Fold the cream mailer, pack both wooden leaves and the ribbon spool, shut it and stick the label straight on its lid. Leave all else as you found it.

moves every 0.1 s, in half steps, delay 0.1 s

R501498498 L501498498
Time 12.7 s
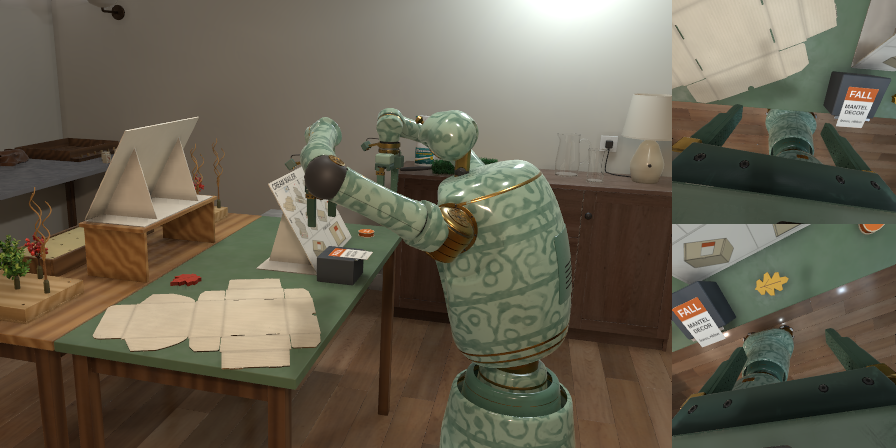C515 R544610751500600500542500591110e599577792 L494610662501600500541500591110e497567591

R503494499 L503494499
R503482499e507482497 L503482499e514472497
R504468498501500503500e511466493 L504468498501500503500e522452495
R507456497e512454488 L507454497e524444496
R505448499e510448487 L504448498e524440498
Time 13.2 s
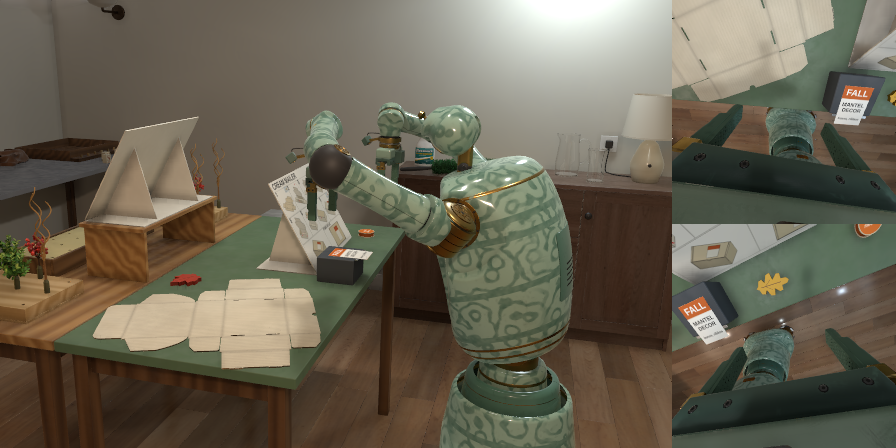C515 R544605751499600500542500591110e601573791 L495605662500600500541500591110e499561590

R500448500e508446486 L500448500e523442500
R500452500e508448486 L500450500e521446501
R503456499e509452489 L501456498e519452500
R503460499e509454489 L503460499e516456500
R500462500e506456490 L500462500e514458499
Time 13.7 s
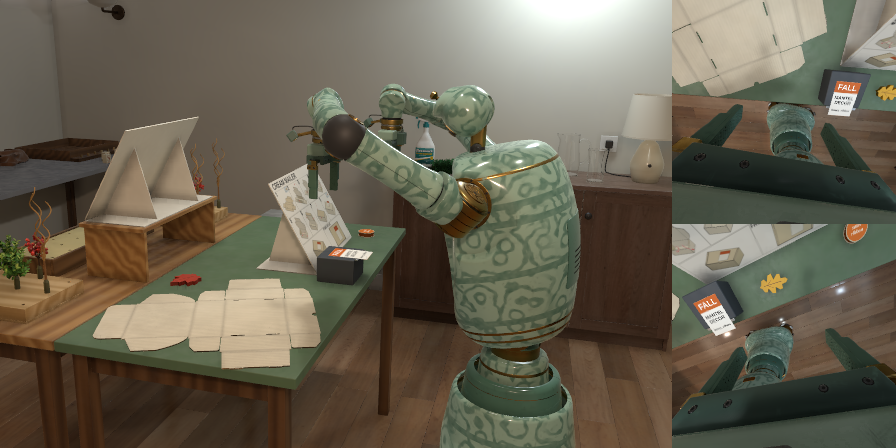C515 R545591751499600500542500591110e604558787 L495591662500600500541500591110e506546590

R500460500e506454490 L500458500e516454500
R500458500e507452488 L500458500e515454502
R500460500e506454490 L500460500e513458501
R500460500e506454490 L500460500e512456503
R499464502500500500500e506454490 L498464499e512458503
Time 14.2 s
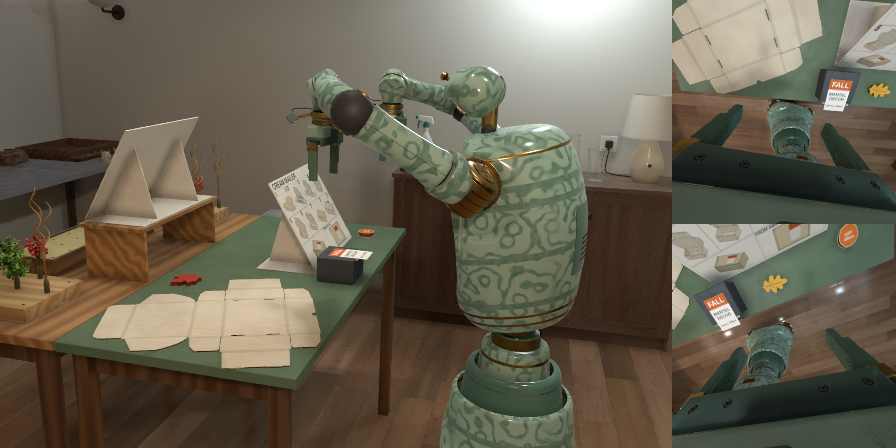C515 R544580751499600500542500591110e606545784 L495580662500600500541500591110e510533591

R500474500e505460491 L498474499500500500500e508464502
R497488501e500476496 L499488502e505478503
R497498501500500500500 L499498502
hold
hold
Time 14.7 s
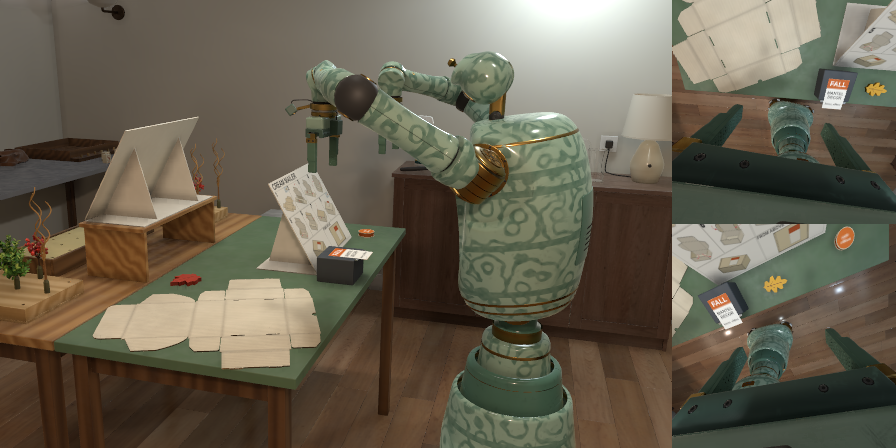C515 R543576751500600500542500591110e607537783 L494576662500600500541500591110e511526592

L503496499500500500500
hold
L501498498 B500502501
B500509502
B499518504
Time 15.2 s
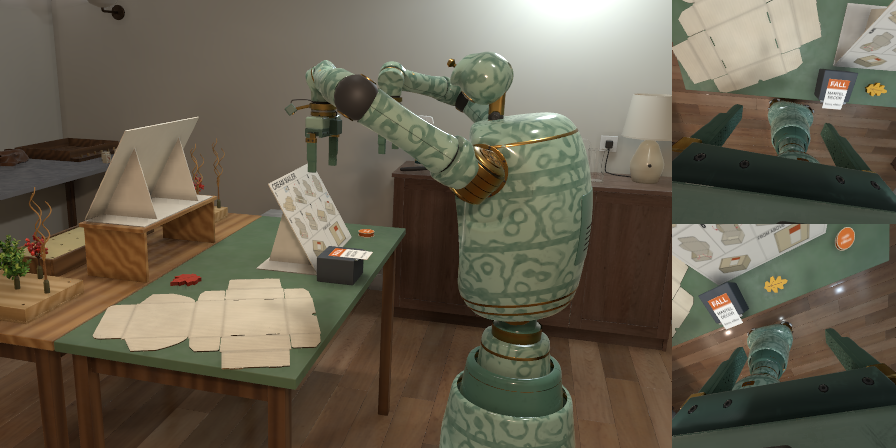C515 R543576750499600500542501591110e606537781 L494576661500600499541500591110e511526590

B499526506
B499533508
B499540510
R501498498 B498547511
B498552512
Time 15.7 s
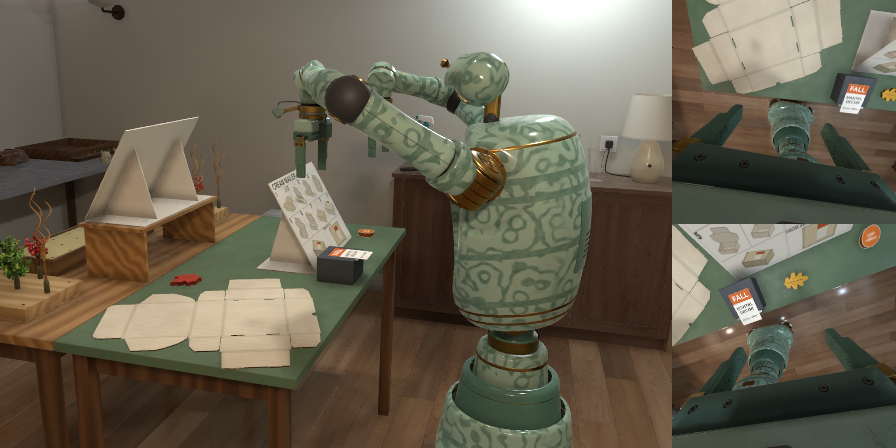C515 R533576732499600500539501592110e597537767 L487576641500600499539500592110e507526574

B498556513
B498558514
B498559514
B497559514
B497559514
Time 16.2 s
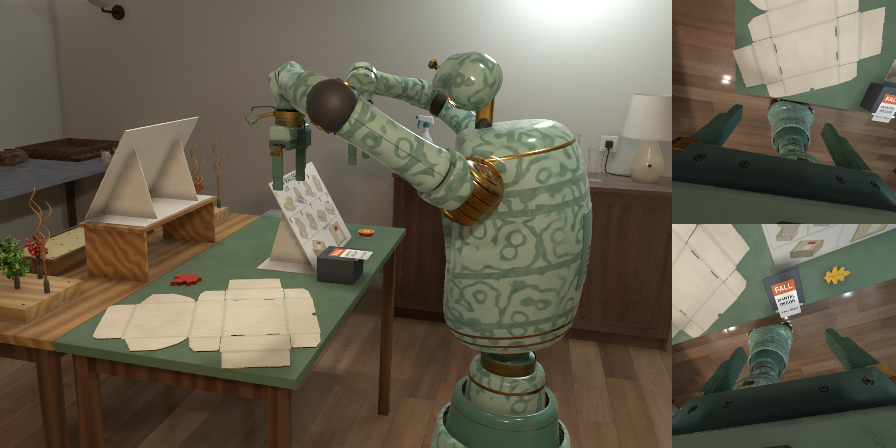C515 R517576697499600500534500594110e580537737 L476576604500600500534500594110e500526540

L503498499 B498556514
B498551512
B499545511
L502498504500500500500 B499539510
B499533508
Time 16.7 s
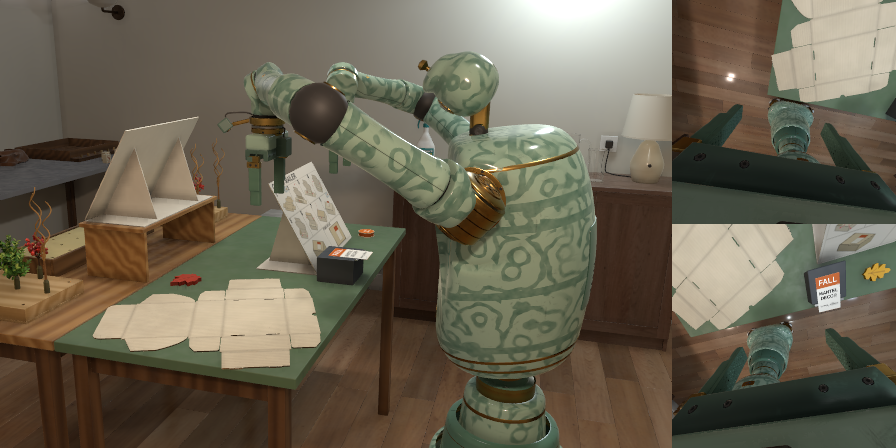C515 R505576666499600500530500596110e564537708 L468576571500600500529500596110e494526506

B499525505
L503498502 B499516503
B500507502
hold
hold
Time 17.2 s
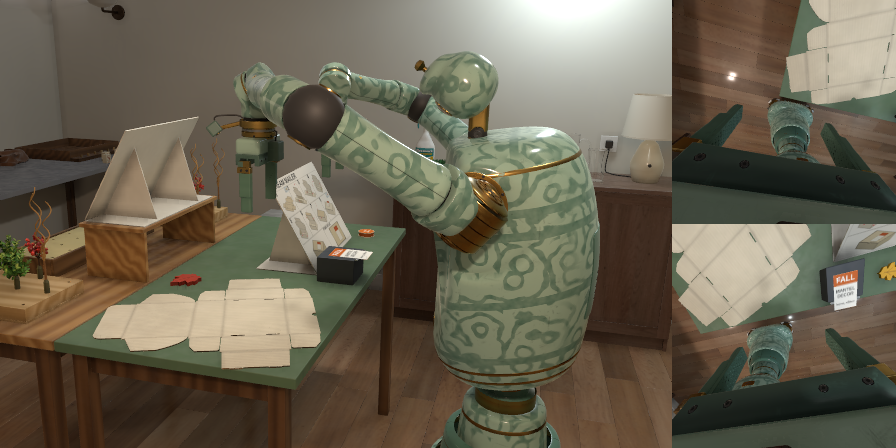C515 R501576655499600500528500596110e559537695 L465576559501600500528500596110e493526493

hold
hold
hold
B503498500
B508496500
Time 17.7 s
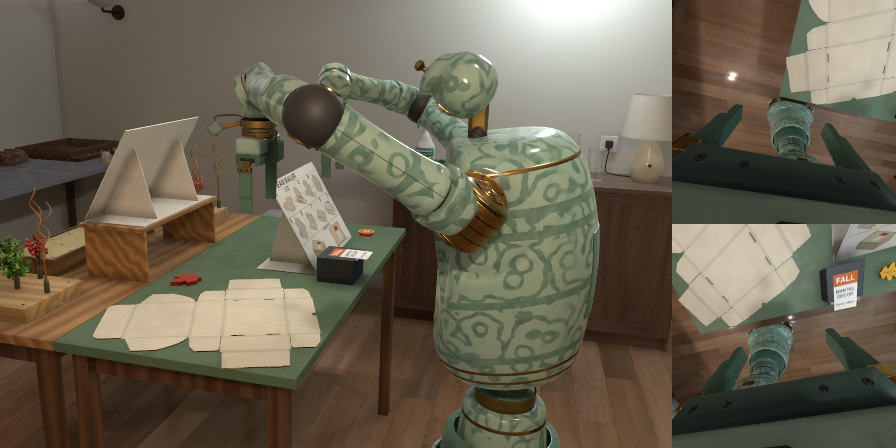C515 R501576655499600500528500596110e559537696 L465576560500600500528500596110e493526493

B512493499
B515491499
B517490499
B520489499
B522488499
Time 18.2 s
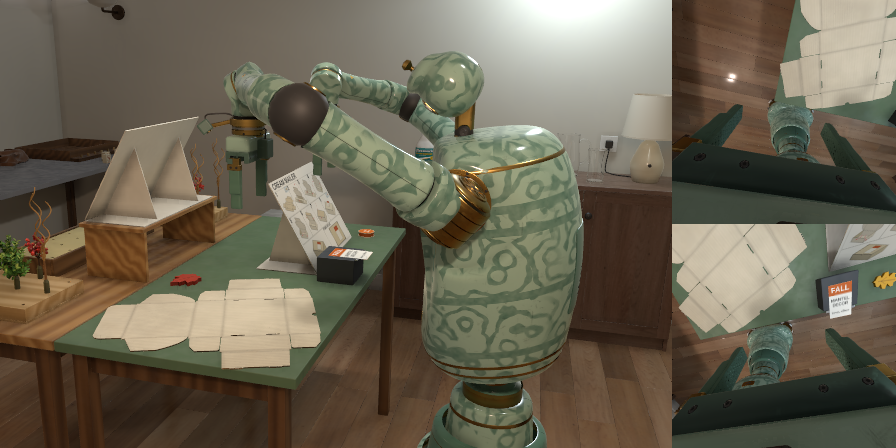C515 R494576663499600500528500596110e552537703 L458575567500600500528500596110e485526501

B522487499
B521487499
B520488499
B518490500
B516491500
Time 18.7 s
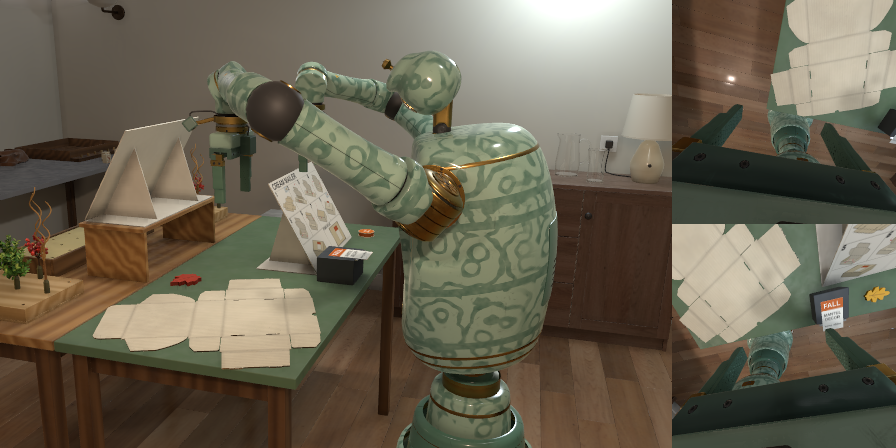C515 R485576673499600500529500596110e543537713 L449576578501600500528500596110e476526510

B512493499
B508496499
hold
hold
hold
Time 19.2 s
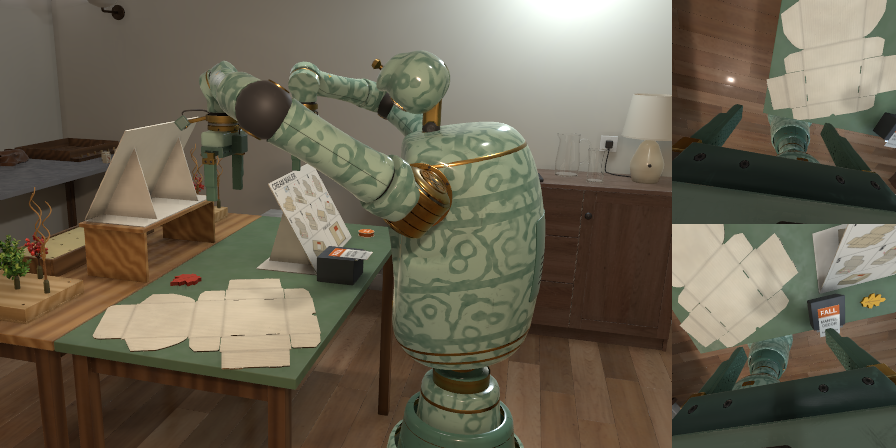C515 R482576676499600500529500596110e540537716 L446576581501600500528500596110e473526514

hold
hold
hold
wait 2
R501500498
R502502492496502500500
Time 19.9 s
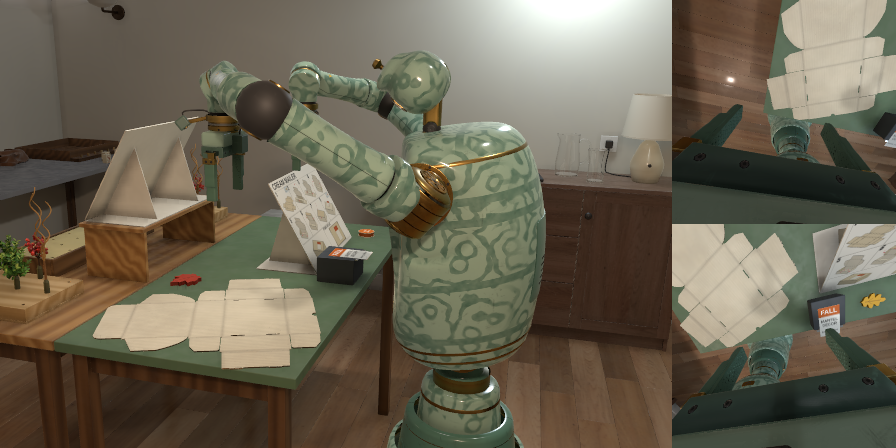C515 R482576676499600500529500596110e540537716 L446576581501600500528500596110e473526514

R504504486492502498500
R505506480488504497500e500500500
R507506474485506498500e503502502
R508506467481506496500e501506503
R508508463478508494500e500510504
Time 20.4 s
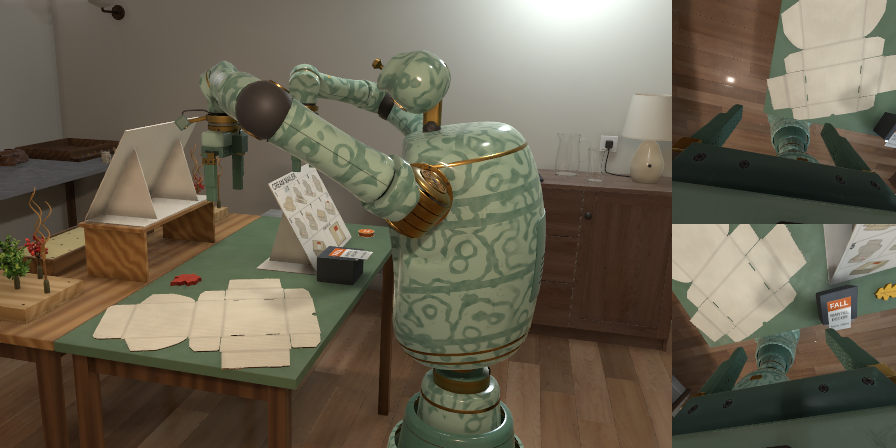C515 R483577671501599490533509594110e540539716 L446576581501600500528500596110e473526514

R510504457474510493500e501512505
R512502449470512491500e500512504
R514500443467516489500e500512504
R515494437462520486500e503514507
R515486432459522482500e502520508
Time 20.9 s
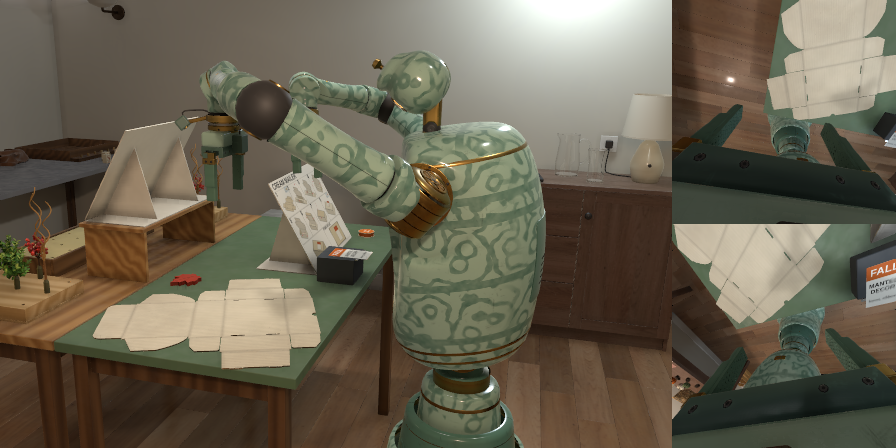C515 R486578657507592463545530584110e541542718 L446576581501600500528500596110e473526514

R514478431455526477500e504522509
R512468430451530473500e506518509
R509460431450532467500e505518508
R504448435448536462500e506520509
R497438440446538453500e505520508
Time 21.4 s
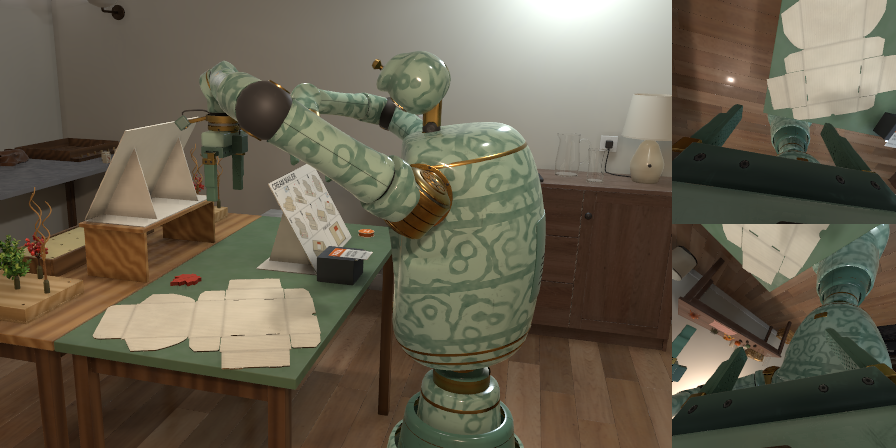C515 R489570638512565425574544550110e541547720 L446576581501600500528500596110e473526514

R489432449444540445500e506524509
R479428461443542440500e505526510
R468424476443542432500e508526510
R457426490442540425500e509522508
R444434503441540420500
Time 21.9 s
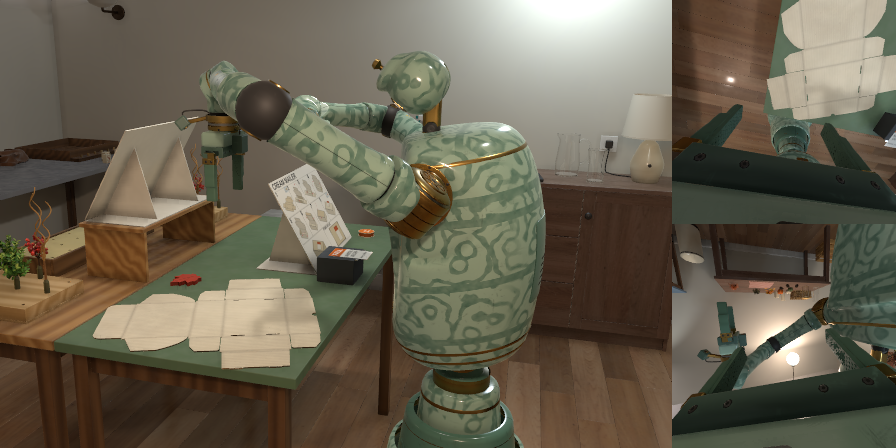C515 R483551627500514401600503501110e543552722 L446576581501600500528500596110e473526514

R433446518441540413500
R419464533440538405500
R406484546440538403500
R396510559440540398500
R390540569441544394500
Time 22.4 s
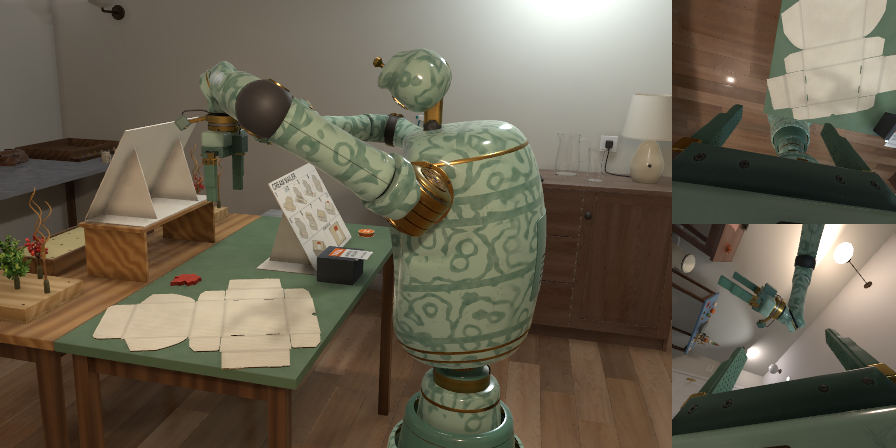C515 R464540633463479409568428489110e544558723 L446576581501600500528500596110e473525514

R388568577445546394500
R397588580452548398500
R413602581458550404500
R432608578462550412500
R452610576465550418500
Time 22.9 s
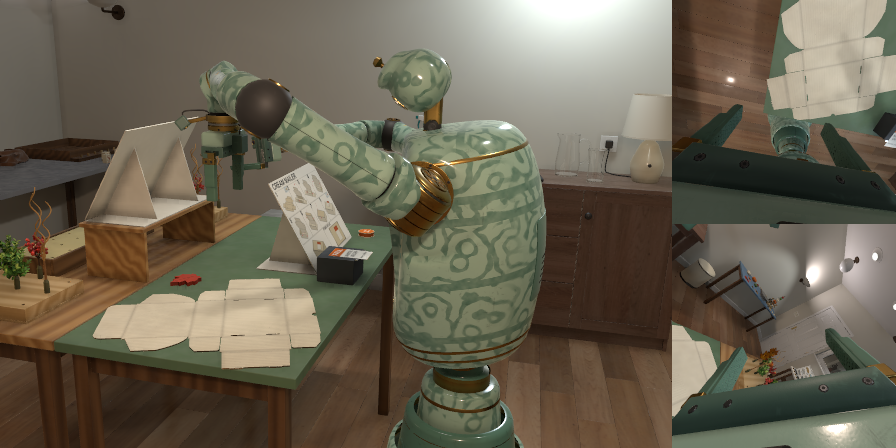C515 R435560654418503443479405525110e542561723 L446576581500600500528500596110e473525514

R471610571470550423500e476514493
R489608564475548426500e475512492
R506604555477546430500e474510489
R520592547479546434500e475504487
R533586541484546439500e475504487
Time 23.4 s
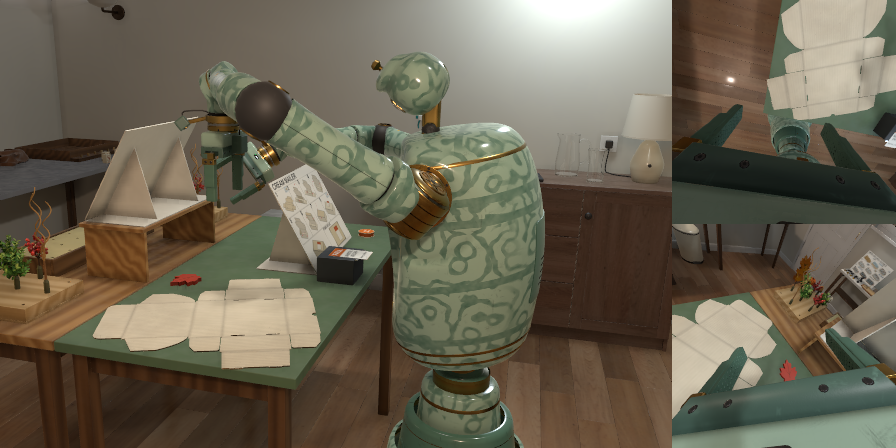C515 R428593673422558475444455570110e535565720 L446576581500600500528500596110e473526514

R542578535487542441500e477506488
R547568531489538444500e481506489
R548556525493536449500e479506488
R551544519496532453500e481506489
R551538517498528457500e483506490
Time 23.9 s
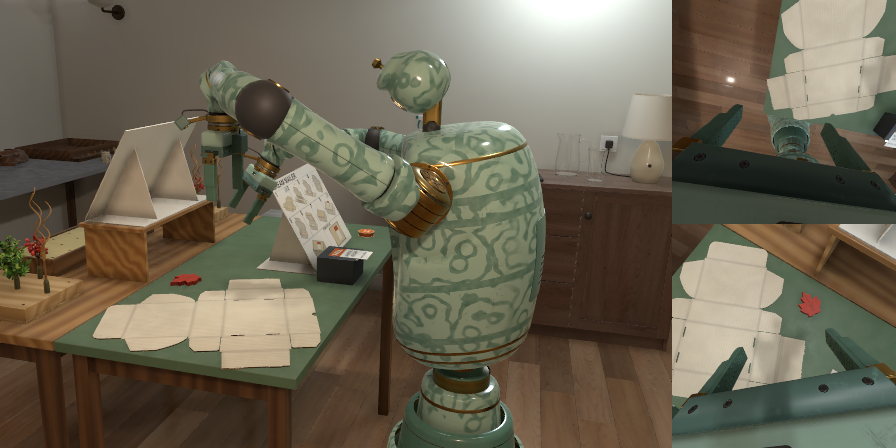C515 R440612682455589490461490592110e530567717 L446576581500600500528500596110e473526514

R546530516500524462500e483506490
R544522513502522466500e485506491
R539516509504518470500e485504491
R533512508504516474500e486504492
R528508508504514479500e488504493
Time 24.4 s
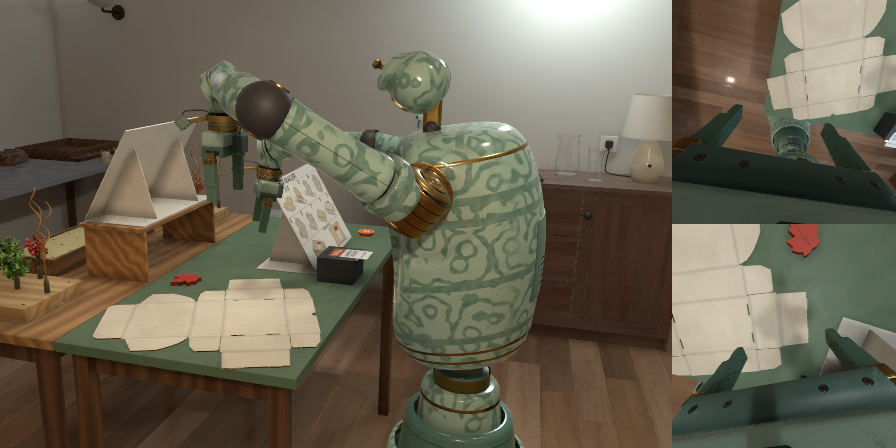C515 R451619685482598496478500598110e527568715 L446576581501600500528500596110e473526514

R524506507501510482500e490502494
R519504507502508485500e494502494
R516502505503506488500e496502495
R512502503e497502498
R506502501502502497500e498502499
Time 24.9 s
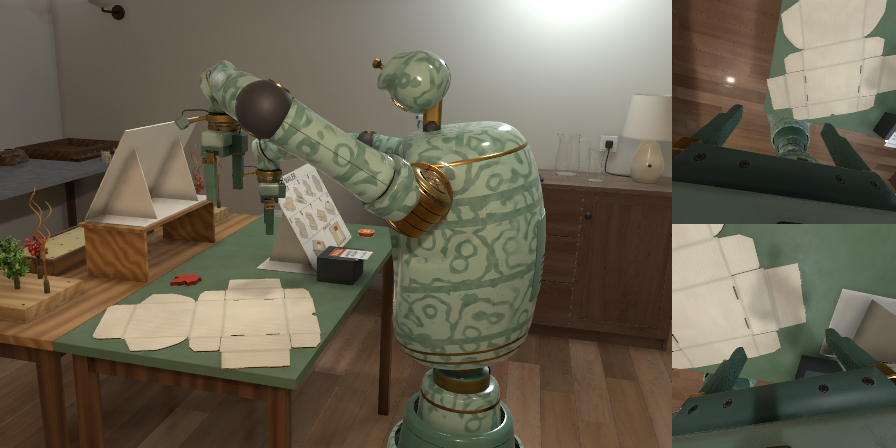C515 R457621687498600499488500599110e525569714 L446575581500600500528500596110e473526514

hold
hold
R501498498
hold
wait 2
R485534524500500500460 L514548485500492500460
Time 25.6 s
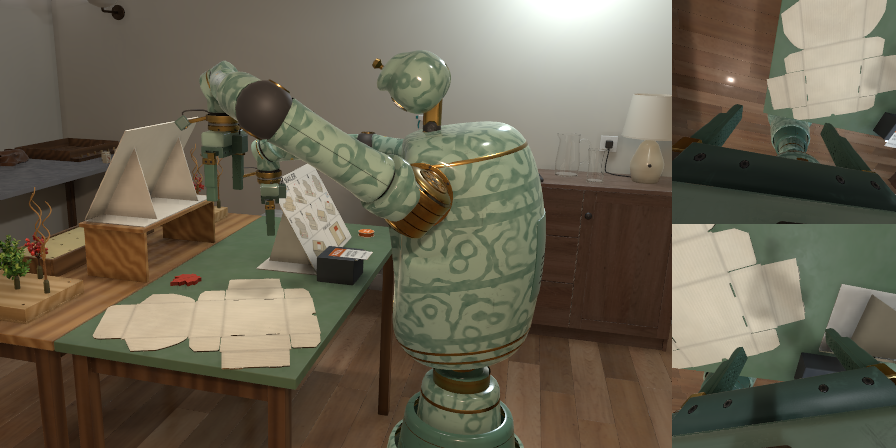C515 R458621687500600500489500599110e525569714 L446576581501600500528500596110e473526514

R471570548500500500460 L525596471500486500460
R465586554500500500460 L526612464500484500460
R468586553500500500460 L526608464500482500460
R474588550500500500460 L528608465500482500460
R479584546501500503470 L530610467500482500460
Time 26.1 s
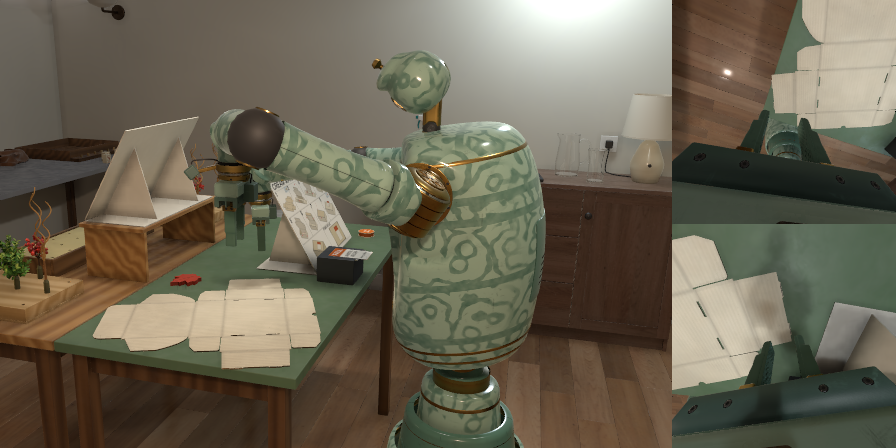C515 R449643701501600499489501599012e520581708 L453605572500600500513500599030e470539502

R488554528 L528610465500484500500
R497518510 L528608465500484500500
L531608465502482501500
L531610465502482501500
L528608465500484500500
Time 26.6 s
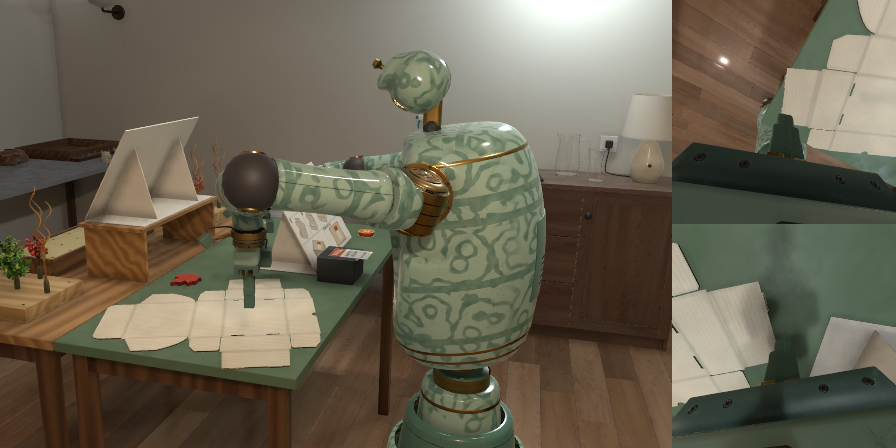C515 R447650705500600500489500599000e519585706 L460633563500600500497500600000e469551497

L524600468500484500500
L517560480
L507518492
hold
hold
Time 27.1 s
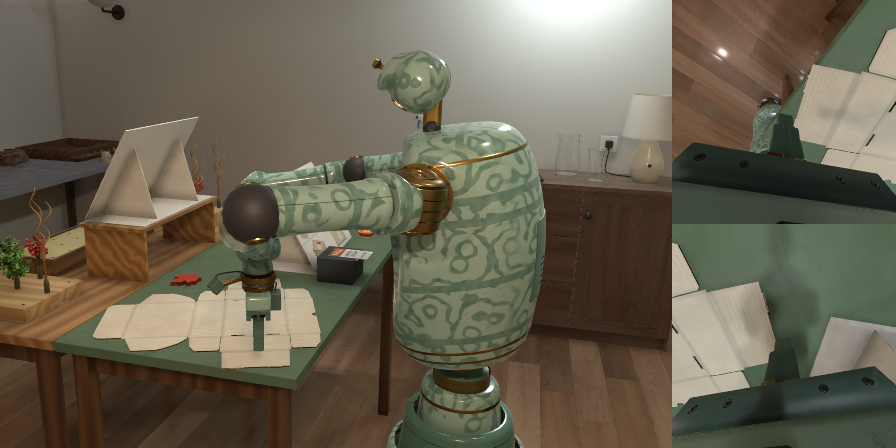C515 R447650705500600500489500599000e519585706 L465650558500600500489500599000e469563493

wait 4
L502498501
hold
hold
hold
R487538499 L498522503
R475574499 L494544506
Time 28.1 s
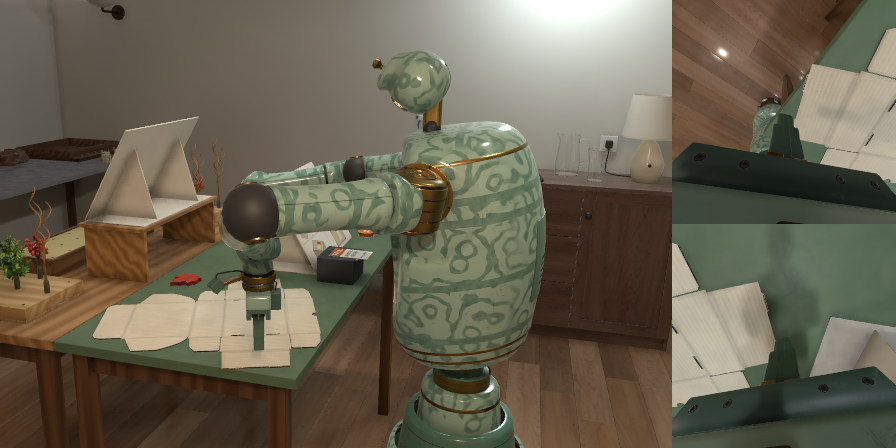C515 R447651705500600500489500599000e519585706 L464650558500600500489500599000e469563493

R481562500 L492552505500498500500
R493530500 L494546506
R501514498 L500532504
R502510501 L502522501
R502512501 L500516500
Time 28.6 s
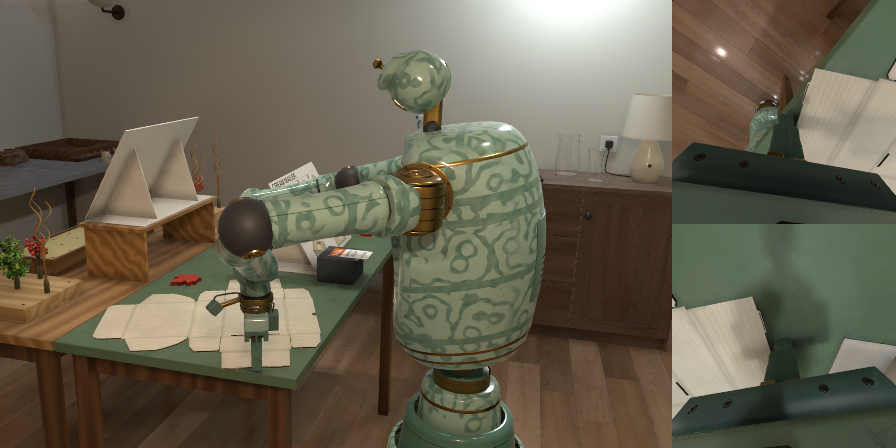C515 R443662705500600500489500599000e514591698 L463662560500600500488500599000e467570498

R502516501 L500512500
L499508502
L499510502
hold
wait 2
R502508497 L500504504
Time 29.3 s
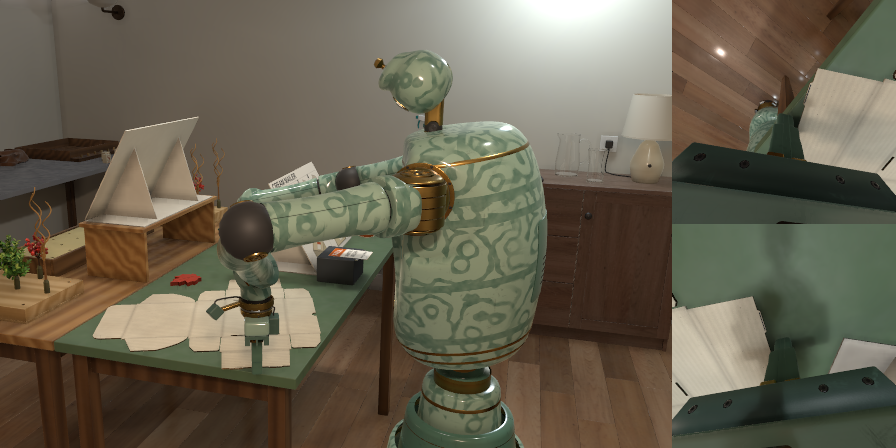C515 R443662705499600500489500599000e513591698 L463664560500600500488500599000e467571498

R501502494 L500500507
R502502485 L500498516
R504500479498500499500 L499498521
R503498483492500498500 L499494513508500502500
R501494494485500498500 L500490504515500502500
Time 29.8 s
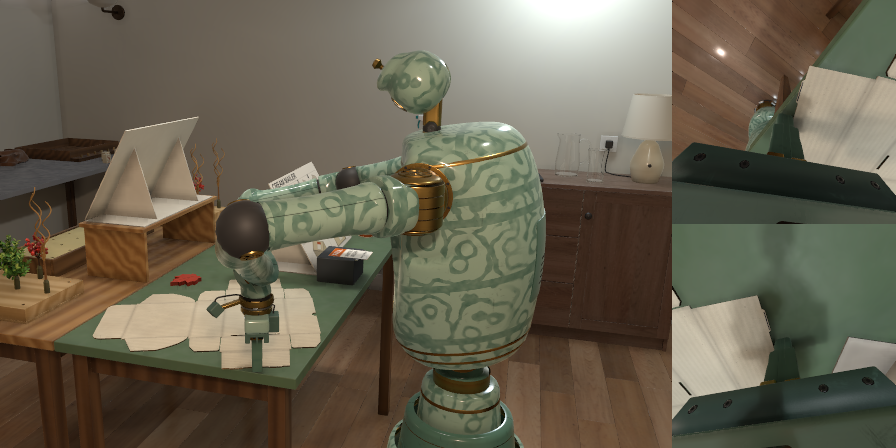C515 R444662703500600500489500599000e514591699 L463664562501600500488500599000e465571500

R501490494482500499500 L501488503517500503500
R501488494487500499500 L501488503515500502500
R500492496491500499500 L501492503509500501500
hold
hold
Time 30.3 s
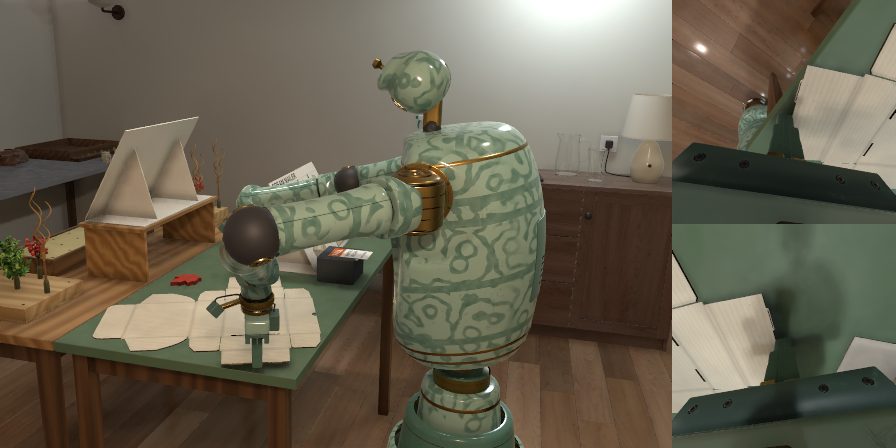C515 R444660702501599488490512599000e513591698 L463661563499599512488488599000e469572493

hold
B497502500
B488508500
B477515501
B468521501
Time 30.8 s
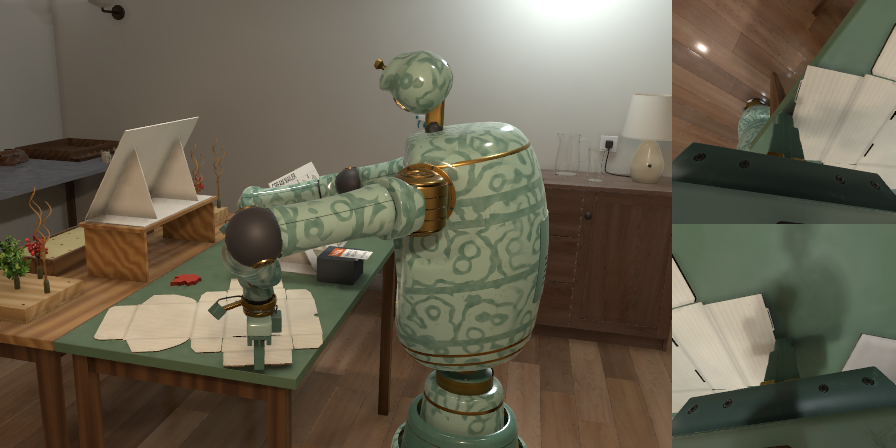C515 R446661699502599488490512599000e515591696 L465662560499599511488489599000e471572491

B463524501
B464523501
B469519501
B479513501
B490506501
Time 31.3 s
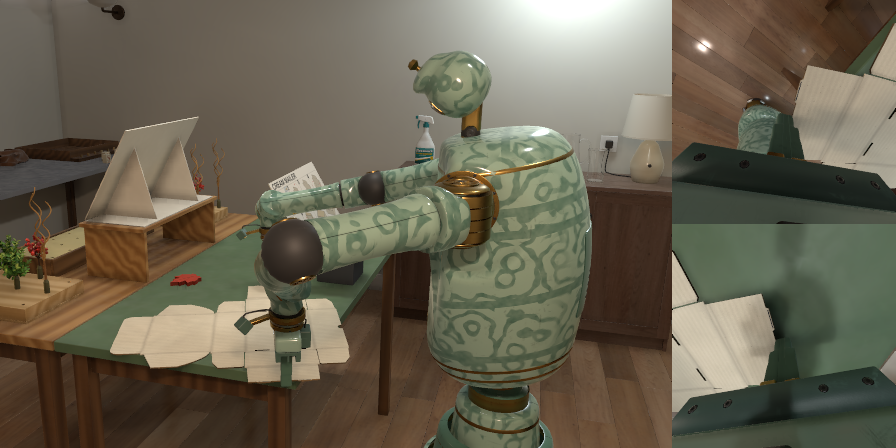C515 R460660682501599488489512599000e529591679 L480661543498599512487488599000e486572474

hold
hold
hold
hold
R512498491499506502500 L481498496502506501500
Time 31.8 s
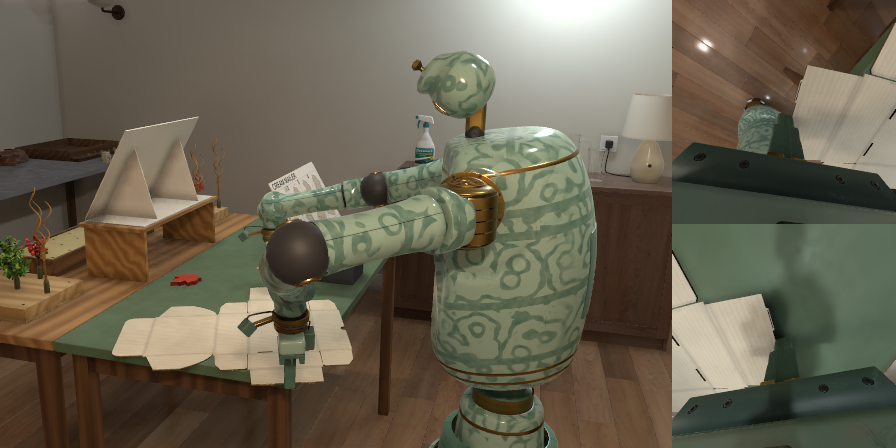C515 R461660681501599488489512599000e530591677 L481661541499599512487488599000e488572472

R525500489499512502500 L464498490502514501500
R532500489498514499500 L458496488500516500500
R533500487498516499500 L455498489500516500500
R533500487500516500500 L457498490502516501500
R534500486498516499500 L459498491502514501500
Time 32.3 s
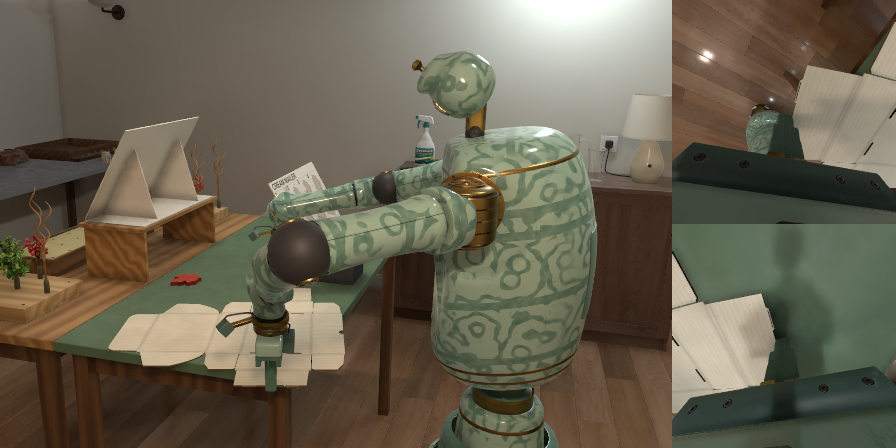C515 R468661679499599488501512599000e538591685 L471661538500599512500488599000e488571471

R533498485498516499500 L456498492500514500500
R533498485498514499500 L456498495500516500500
R533500485498514499500 L456498495500516500500
R532500482500516500500 L458498496500516500500
R532498482500516500500 L458498496500516500500
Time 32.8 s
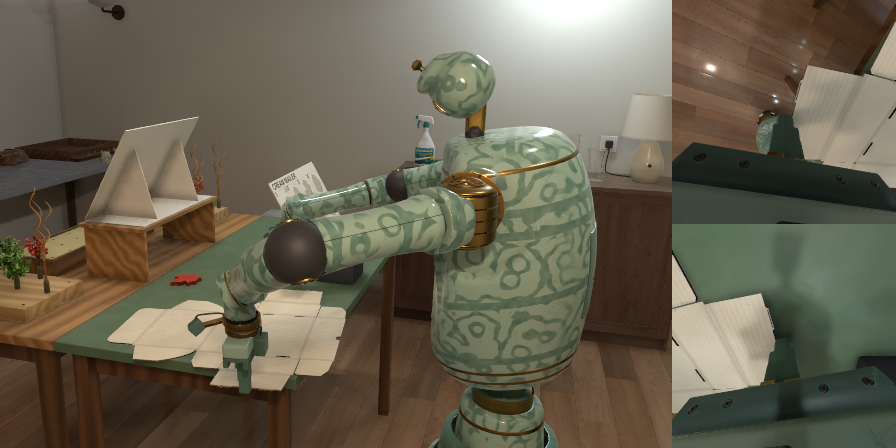C515 R478661675498599489517511598000e549591693 L458661536502599512516488598000e487572474

R532498482497514501500 L459498498500516500500
R530500481497514501500 L459498498502516501500
R528502482501514498500 L461498499499514502500
R519506488507510497500 L476506497492508502500
R509510501512504496500 L490510497488502504500
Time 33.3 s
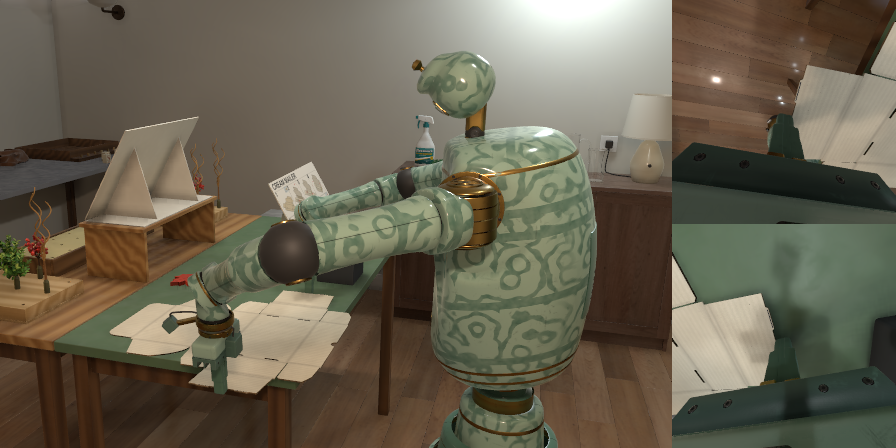C515 R485661670497600491530510595000e554590696 L448662535503600509528491595000e484573479

R504502512511500497500 L497502489490500505500
R498484515507498497500 L498486485493500503500
R474454505504500498500 L499460490e501472494
R440434491503500499500 L501442510500506500540
R409444480503500499500 L504458559503534502540
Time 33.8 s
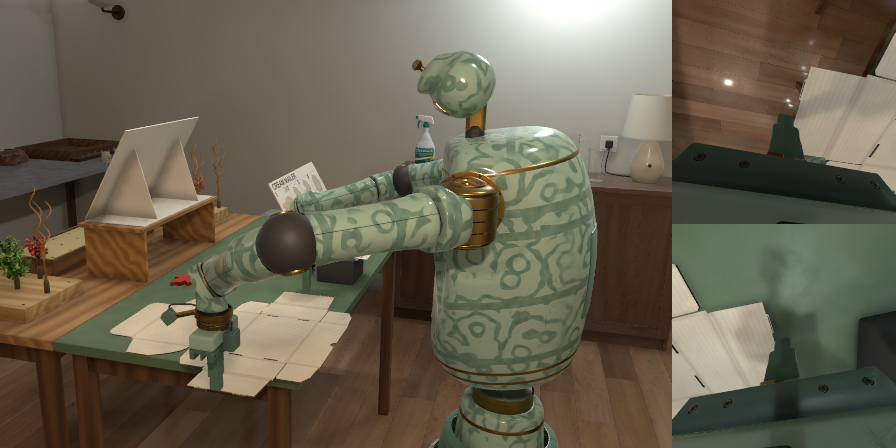C515 R479653671499600497530503595000e548587694 L447655534501600504530496595006e484568479

R393468472504500498500 L507484605506566506540
R391486455 L506496625508578507540
R405494445504500500500 L508496626509580508534
R444496461 L510494623509582508500
L511494624509582508500
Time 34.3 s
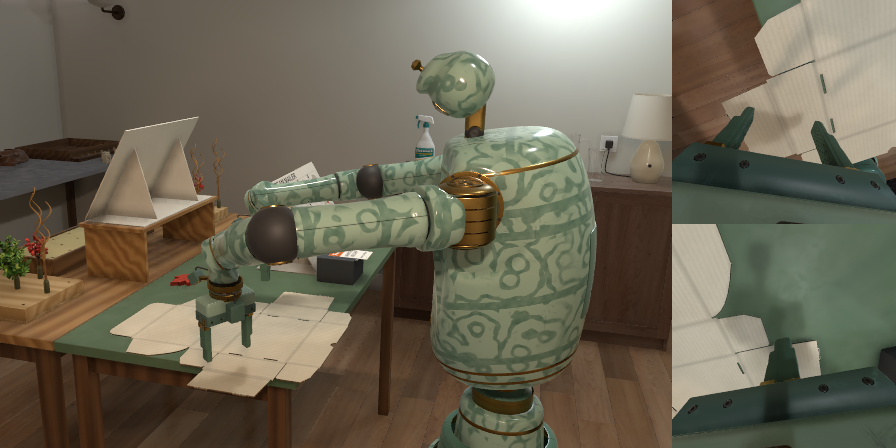C515 R455649661501600499530500595000e527585675 L449653563500599511581494558080e478571494

R500500500 L510494626510580506500e491522593
L509500620510580506500e498524592
L509526597511580509500
R500498500 L509552571511574509500
L505548538506546506500
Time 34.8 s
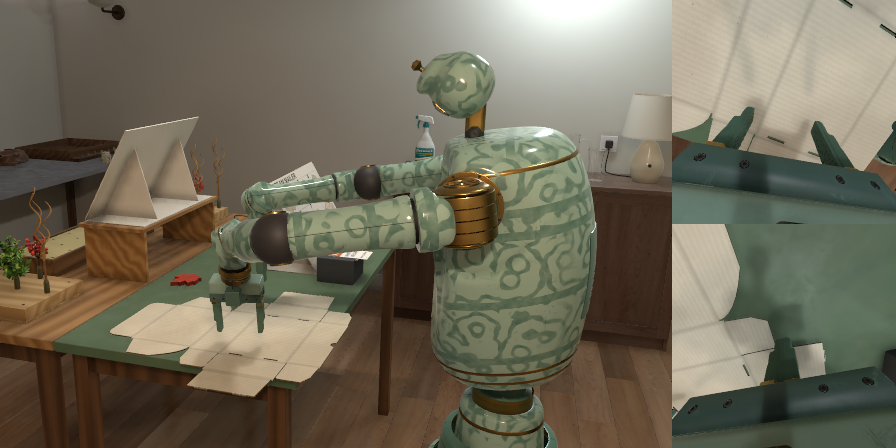C515 R454649661500600500530500595000e525585672 L451656593505598518599498485080e477580518

L502530513502516504500
L500518500
L499514497
hold
hold
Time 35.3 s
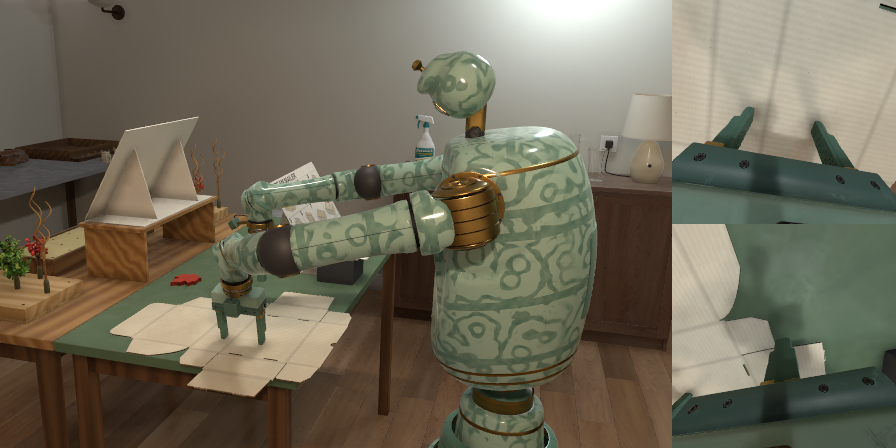C515 R454649661500600500530500595000e525585672 L452663596506598520596500471080e479587524

hold
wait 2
R498544496 L500510500
R494582494 L500512500
R494568494
R496534495
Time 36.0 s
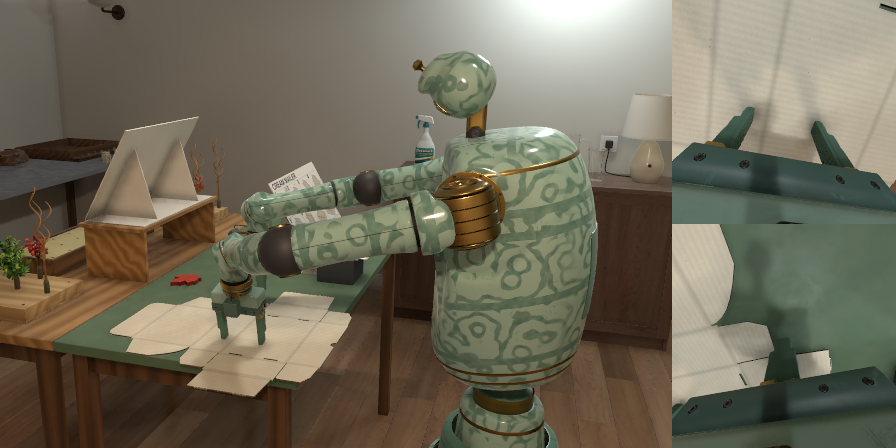C515 R453658660500600500530500595000e524590668 L452663596506598519596500471080e479587524

R499516495
R499510495
R495506490
R494506482
R494506482 L500512500
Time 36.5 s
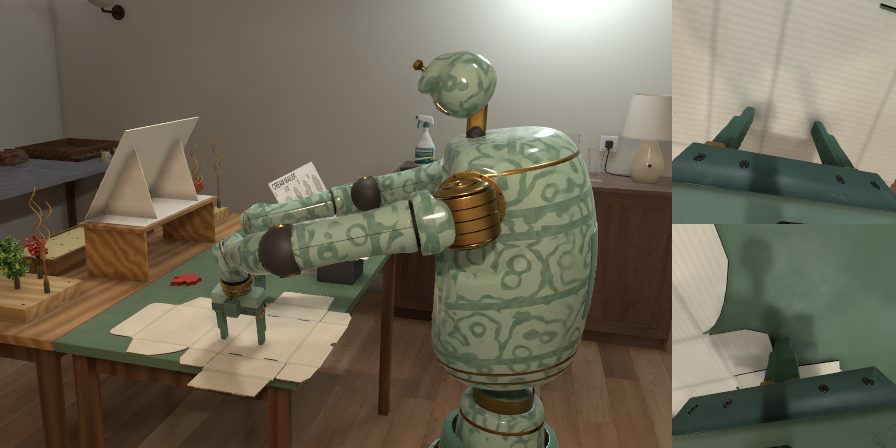C515 R453662659500600501530499595000e523592665 L452663596506598519596500471080e479587525

hold
hold
hold
R498498492489500503500
R498492492480500506500
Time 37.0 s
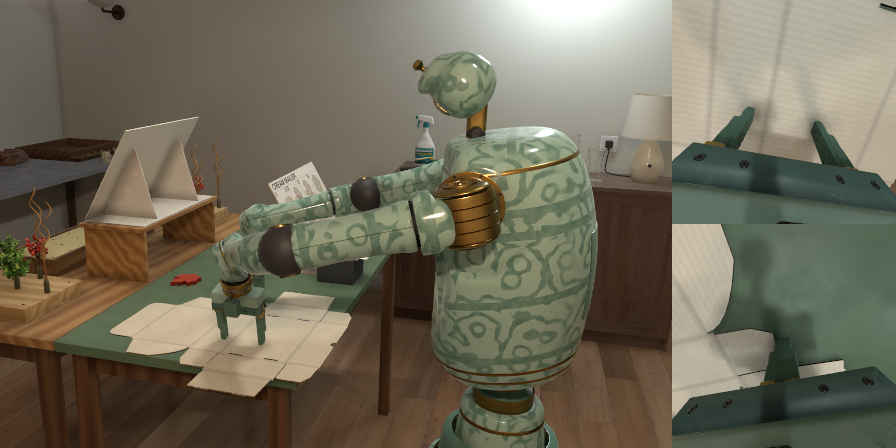C515 R452662657499600498531502595000e523592665 L452663596506598519596499471080e479587524

R498486492476500509500
R496482491477500507500
R497478489482500506500e507492519
R497476486486500503500e507488516
R494474482489500503500
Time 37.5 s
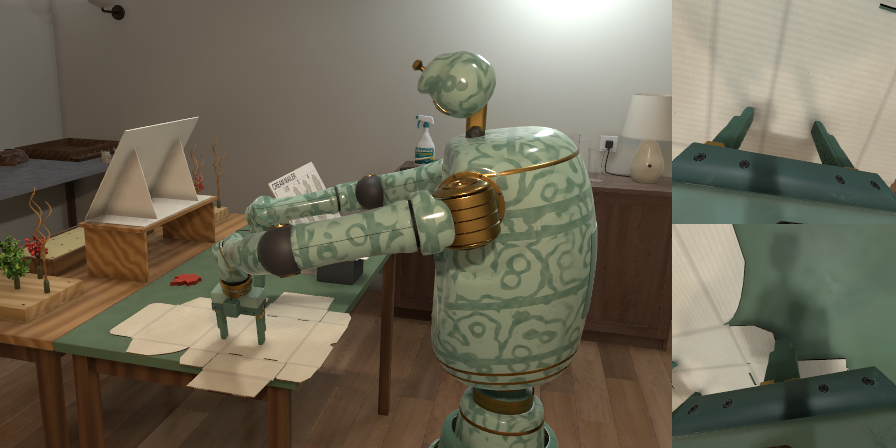C515 R452658657494598482530519594000e526592671 L452663596506598519596499471080e479587524

R494474480489500503500
R492474474
R491478469
R489482465503500499500
R488486462505498499500
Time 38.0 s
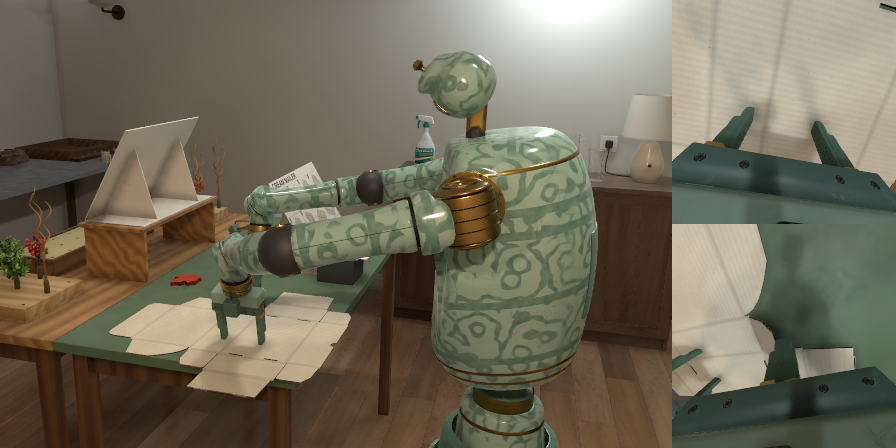C515 R451650652492597478530523592000e526589672 L452663596506598519596500471080e479587524

R488492458504498498500
R487500452504500498500
R484506453500500500500
R485502456496500502500
R485510456492500502500
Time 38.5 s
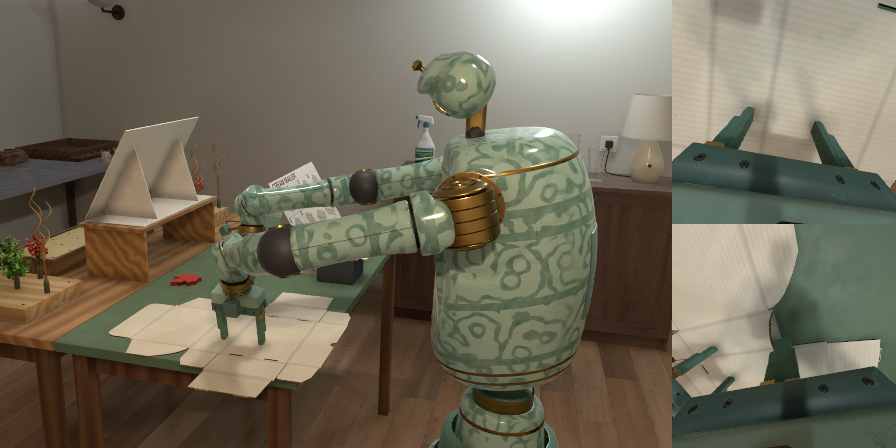C515 R447649641494598481530520593000e522587666 L452663596506598519596499471080e479587524

R485518456488500504500
R487524459488500504500
R489530465488500504500
R491534473
R494534480497500501500
